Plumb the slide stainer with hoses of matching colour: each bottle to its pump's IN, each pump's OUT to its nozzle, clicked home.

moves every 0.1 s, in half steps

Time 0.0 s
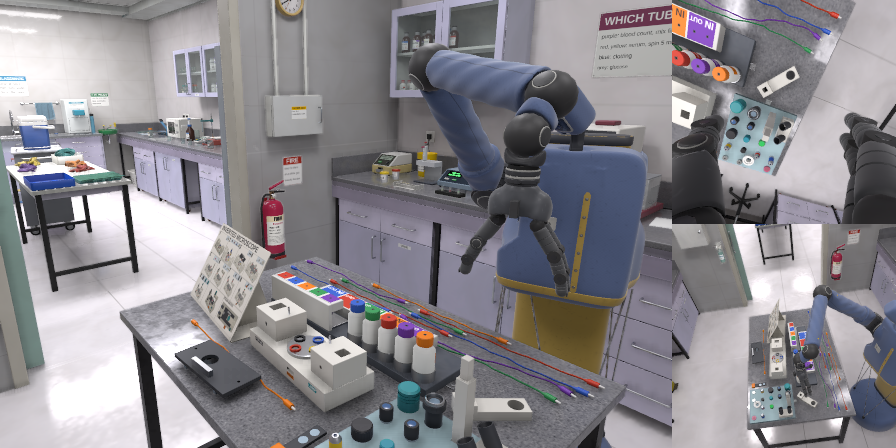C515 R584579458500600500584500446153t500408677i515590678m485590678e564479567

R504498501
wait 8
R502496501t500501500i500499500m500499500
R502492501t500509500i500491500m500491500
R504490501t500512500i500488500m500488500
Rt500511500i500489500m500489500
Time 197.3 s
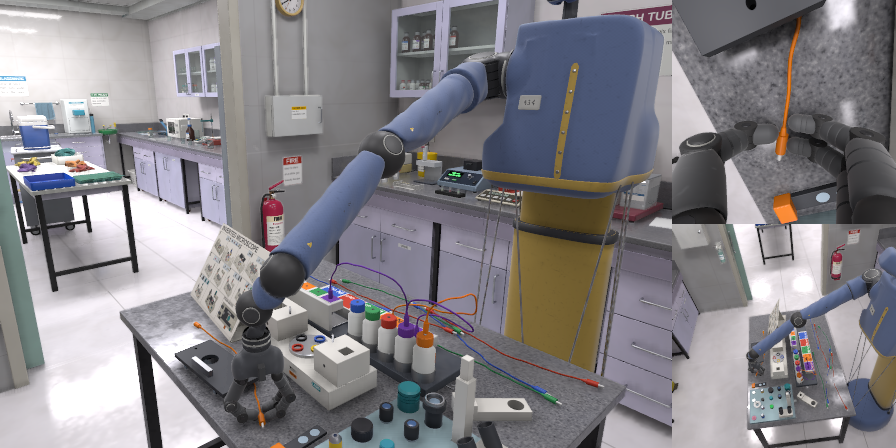C515 R456667468500600500594500533009t500482658i515513660m485514660e531533543

Rt500498500i500496500m500501500
Rt500498500i500495500
Ri500495500
hold
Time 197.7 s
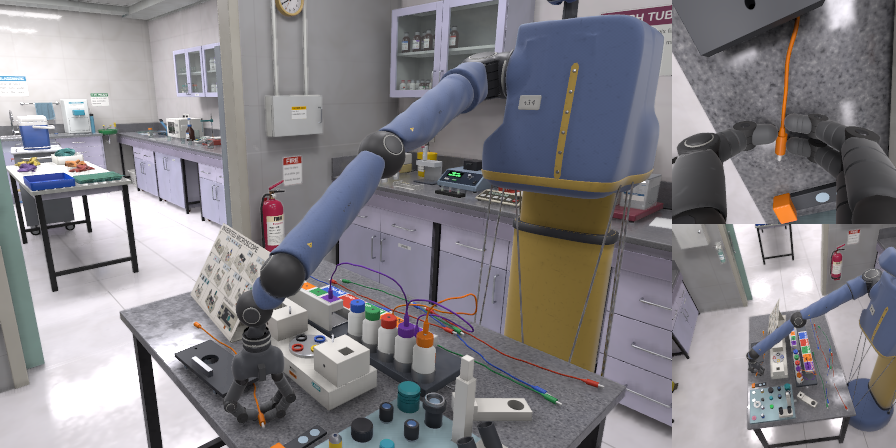C515 R457667468500600500594500533008t500481658i515509660m485514660e531533543

Ri500496501
Ri500495501
hold
Rt500503500i500499500m500499500
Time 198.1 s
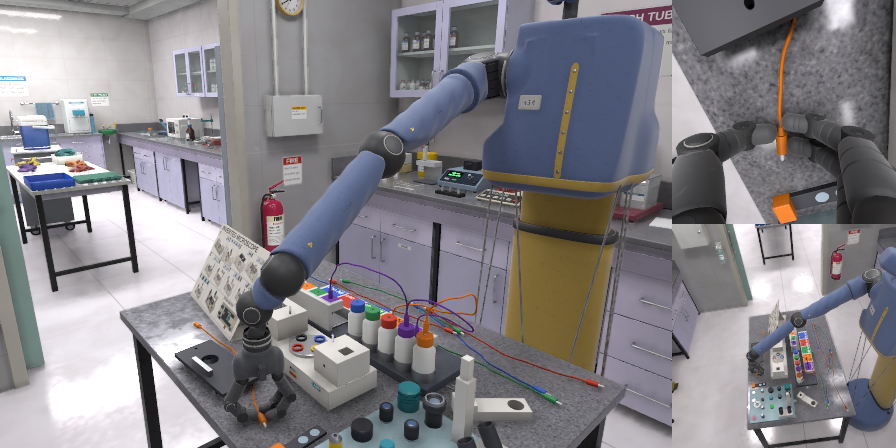C515 R457667468500600500594500533007t500480658i515506660m485515660e531533543

Rt500506499i500498499m500497499
Rt500508497i500496497m500494498
Rt500508496i500495497
R505496507m500493497
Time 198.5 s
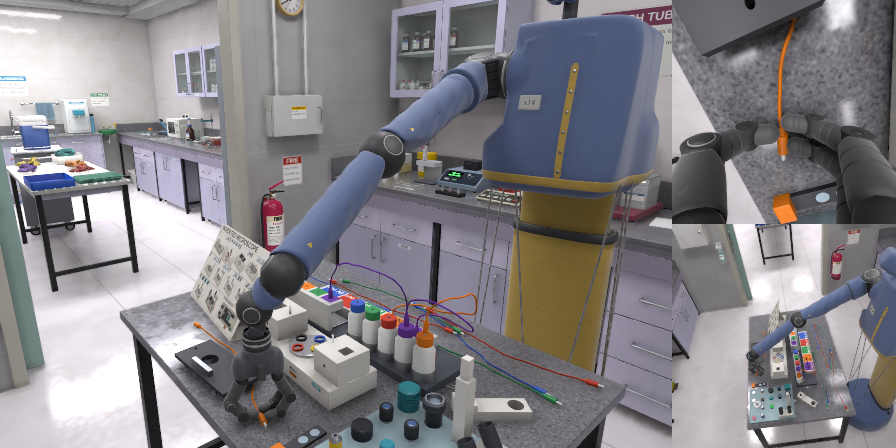C515 R457667468500600500594500533004t500484658i515506659m485514660e531533543

R504492506t500507497
R504484506t500506498i500496498m500494498
R505476507t500503499i500498499m500496499
R505470507t500503499
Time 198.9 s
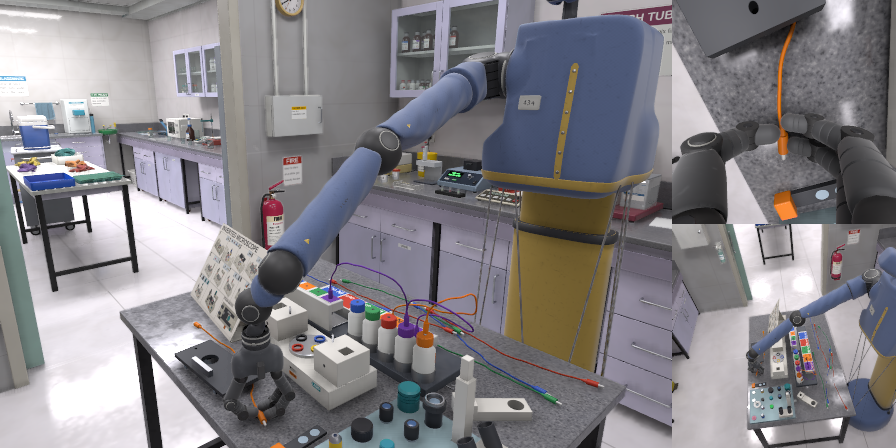C515 R456665468500600500594500534004t500484658i515506660m485514660e528529544

R506470505
R506476505
R507482504
R505490507
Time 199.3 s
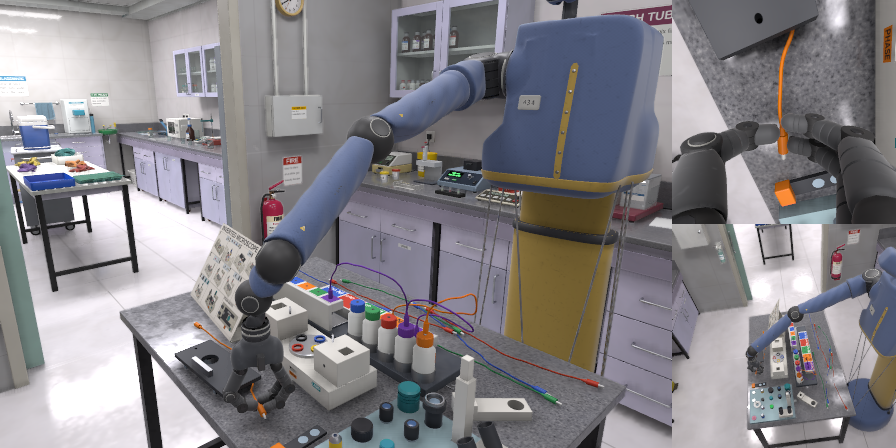C515 R456661468500600500594500534004t500484658i515506660m485514661e524523545

hold
hold
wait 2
R506496505
R507494508
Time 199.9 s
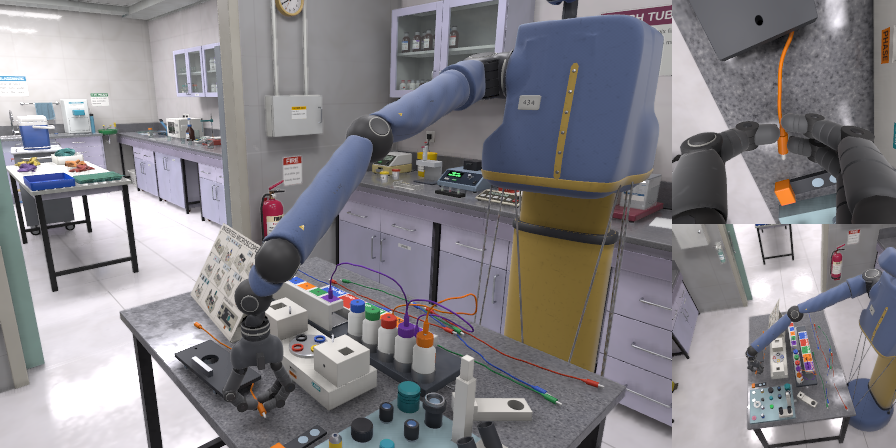C515 R456660468500600500594500534004t500484658i515506660m485514661e523523546

R507494508
hold
hold
hold
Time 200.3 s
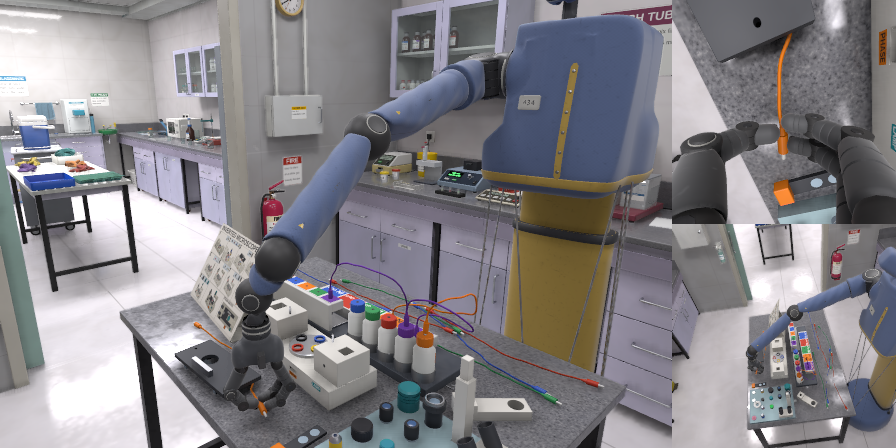C515 R457660468500600500594500534004t500484658i515506660m485514661e522522546

R510478512e494500504
R517460520e467476526
R519444528i500497499e448462545
R524442532e448460548
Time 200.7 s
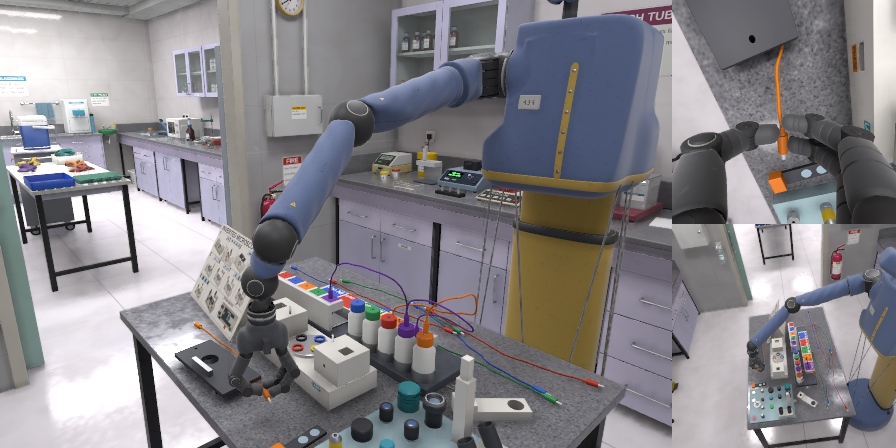C515 R459652472499600499594501533004t500484658i515506660m485514661e513514555

R523436534t500504498m500495498
R525438535t500505498i500496498
R524440537t500506497i500495497m500494497
R520442540m500493497
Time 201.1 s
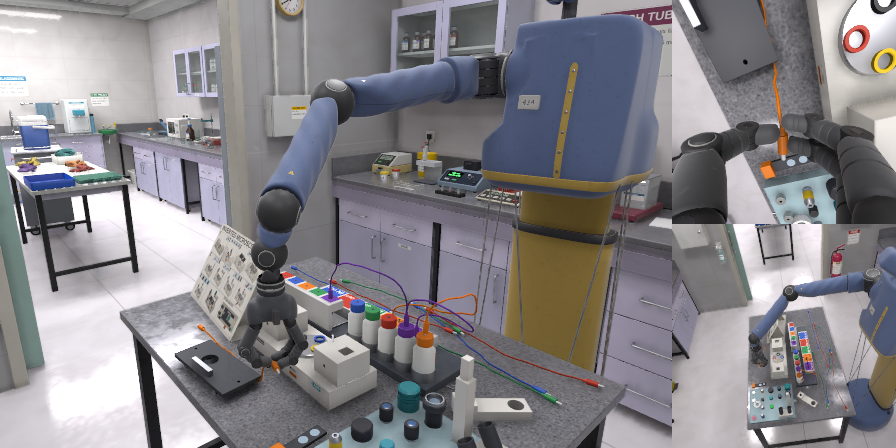C515 R464640480499600499594501534004t500484658i515506660m485514661e500501569

R516442540t500507497i500494497
R512442542i500494496m500492496
R509442543
R506446541t500507496
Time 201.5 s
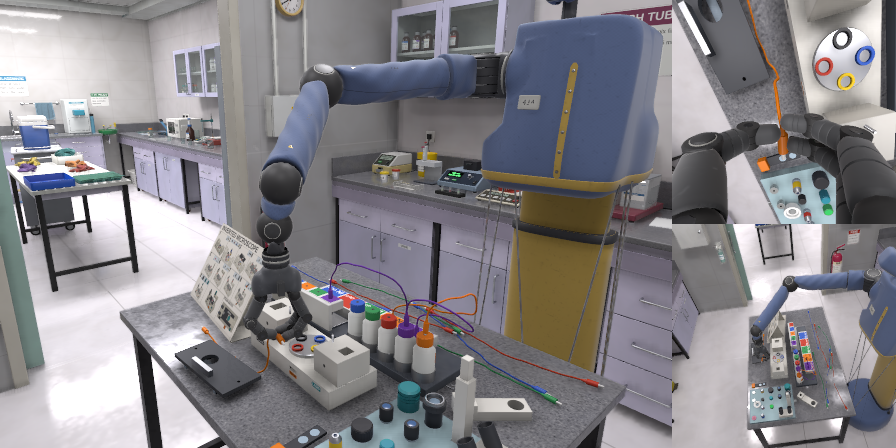C515 R466628489500600499594501533003t500485658i515505660m485514661e493491581

R505454534
R503464524i500494497
R504480513t500506497i500495497
R504492505t500504499i500497499m500495498
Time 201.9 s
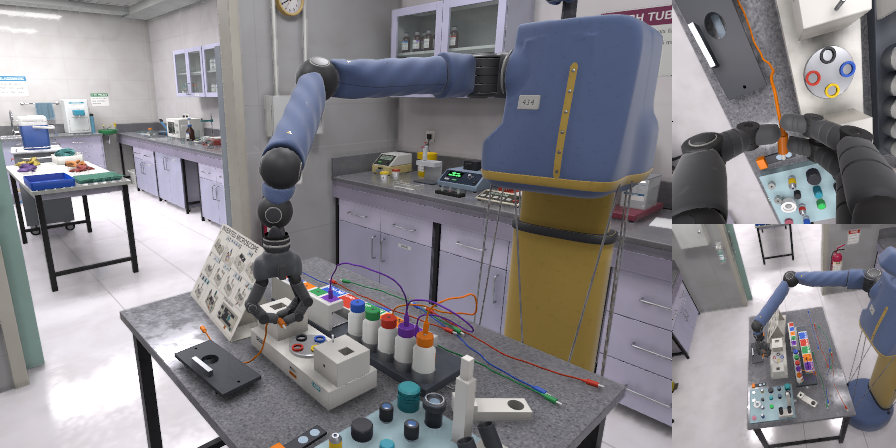C515 R466622493500600499594500533003t500485658i515505660m485514661e490486588

Rt500503499
hold
hold
hold
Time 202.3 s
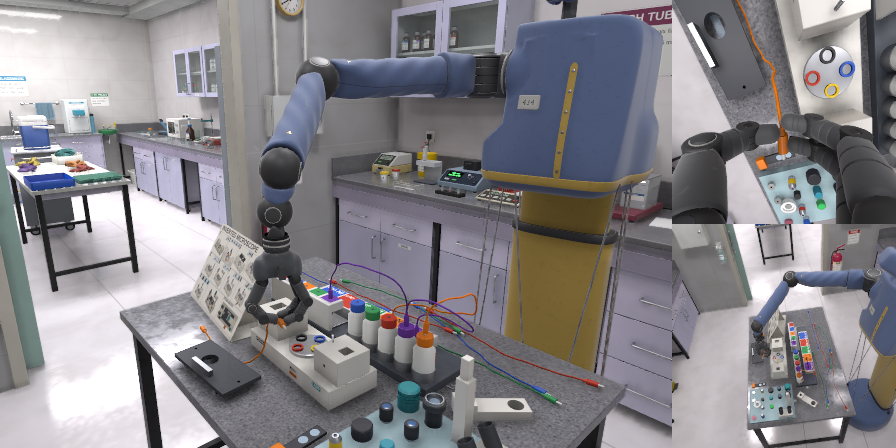C515 R466622493500600500594500533003t500484658i515505661m485514661e490486588

R503496499
R502496496
hold
R503498499
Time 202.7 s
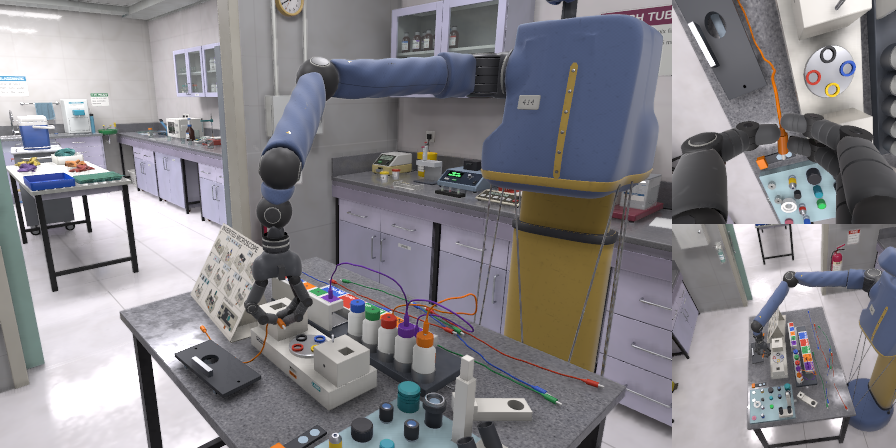C515 R466622493500600500594500533003t500484658i515505661m485514661e490486587

R502498501
hold
hold
R504482502500504500500
R504466502500510500500e501484498
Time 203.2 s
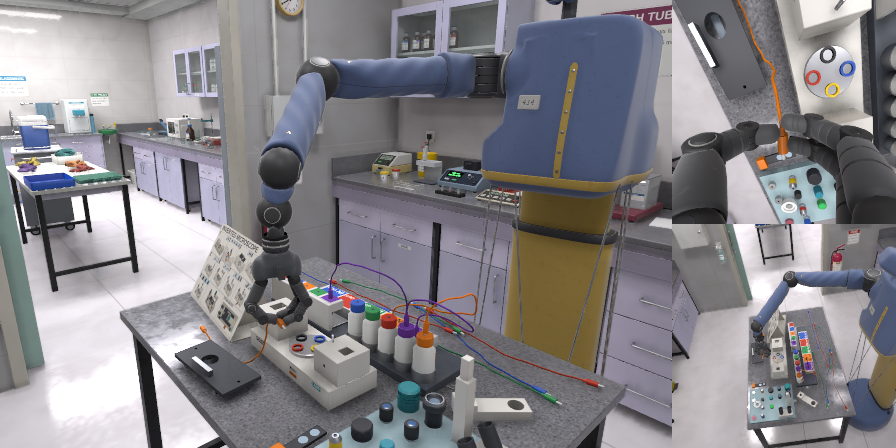C515 R466621493500600500595500532003t500484658i515505661m485514661e490485588

R501444503500526500500
R502428505502542501500
R499418511502554501500t500504498
R496414512500562500500t500505498i500496497m500494497
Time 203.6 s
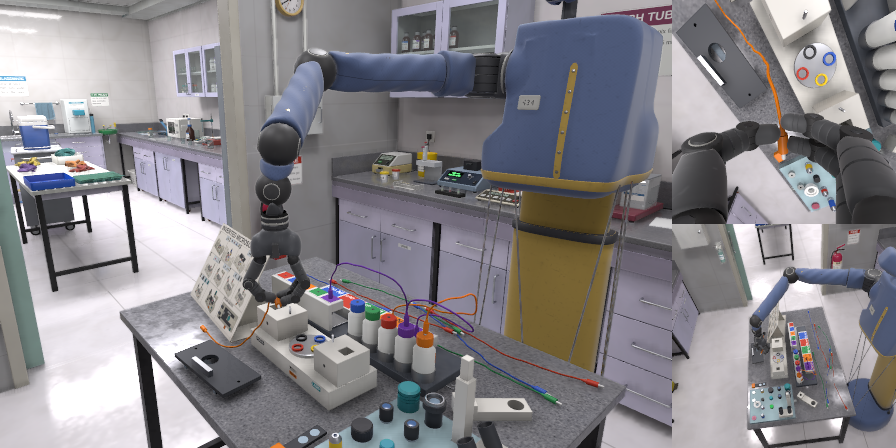C515 R465607494500600500600500504003t500484658i515505661m485514661e488479593

R492416516500566500500i500495497m500493497
R491418518501566498500t500506497m500493496e497466514
R485420520501566498500t500507497i500494497m500492496e500450513
R484422519502566501500t500508496i500494496e501456512
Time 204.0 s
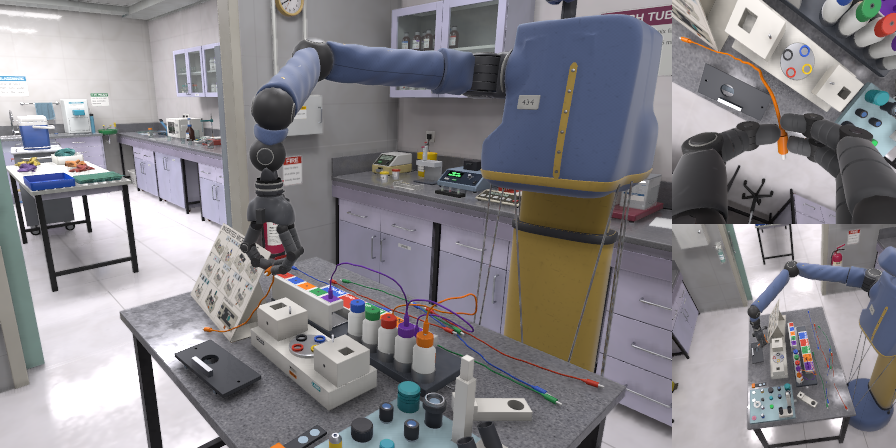C515 R462590498500600499590500456003t500484658i515505660m485514661e487470599

R484428523502566501500e502458510
R480430521500566500500e502460510
R476434524501566498500e504456509
R476438524503566499500m500491496e506460505
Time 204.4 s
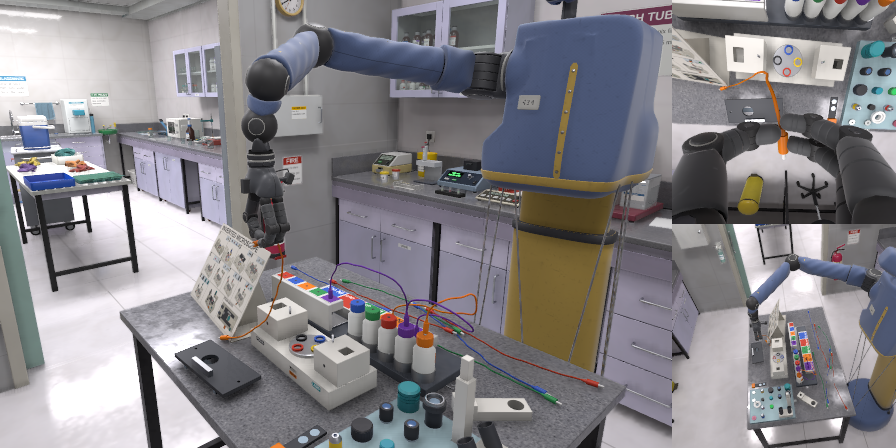C515 R458576503500600499557500418002t500485658i515505660m485514661e487460604

R476438521504564497500e509460496
R477444519505562491500e509472491
R478454516506554480500e511482474
R483466516507546470500t500506497i500495497m500492496e517482459
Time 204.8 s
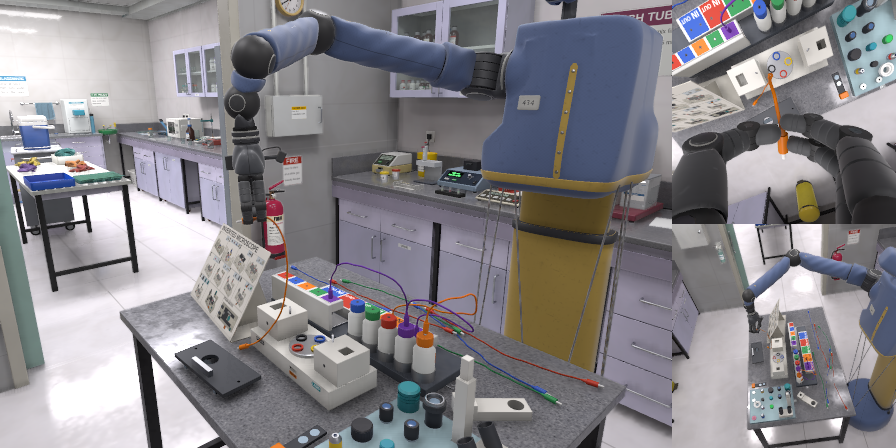C515 R452564507508600501515500401002t500485658i515505660m485514662e488452604

R482468513503540463500m500493496e516492452
R484468514500536462500t500503499i500497498m500495497e512506455
R487472516497534462500t500504498m500494497e509512460
R489474517495534461500e508516462
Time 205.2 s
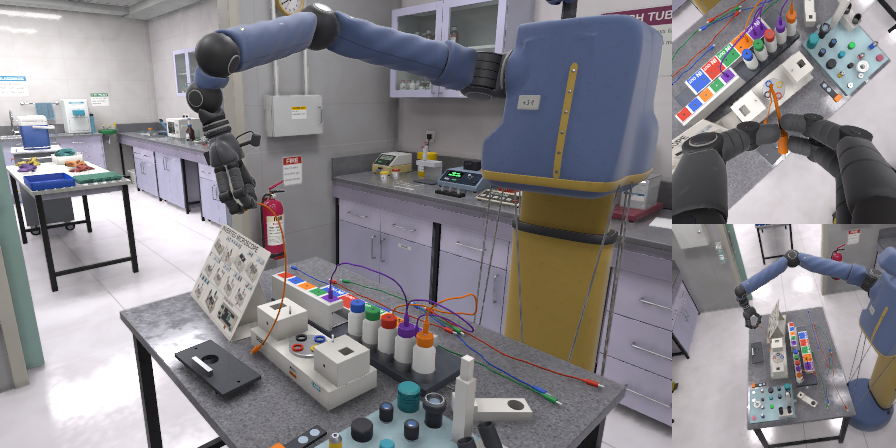C515 R448558510535594495486500401003t500485658i515505660m485514662e490450598

R490474515492532462500t500505498i500496498e506520467
R491476513490532463500t500506497i500495497m500493496e499524484
R492478516488532462500m500492496e490534506
R495480518485530463500t500507497i500494497e481542533
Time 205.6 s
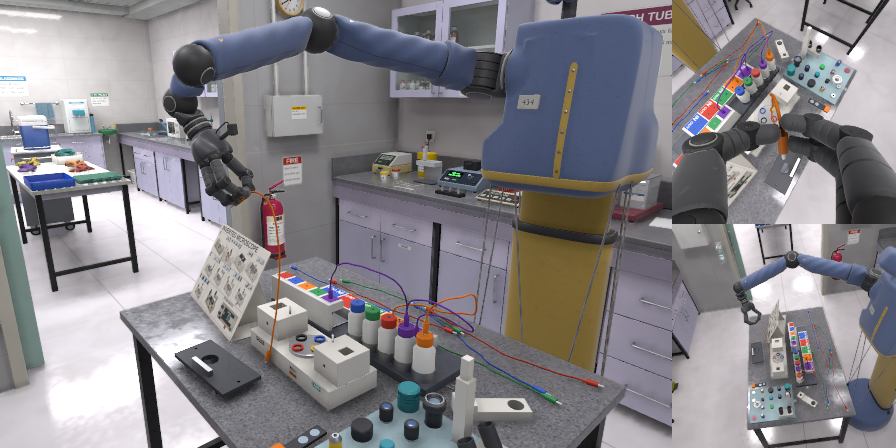C515 R446553512556580478463500407003t500485658i515505661m485514662e489453600

R498480517483530464500t500508496i500494496m500491495e474552559
R498478517482530466500e470566568
R498480517481530468500i500494496e471584569
R500482513479528471500e480594573
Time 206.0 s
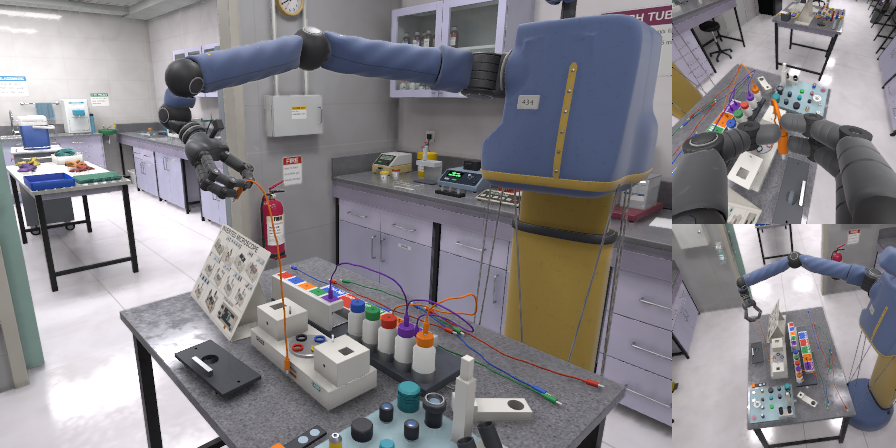C515 R444548515566560455444500417002t500485658i515505660m485514662e483465617

R503486513481524477500
R506486510481520479500
R509486509482518482500
R509488509484518483500
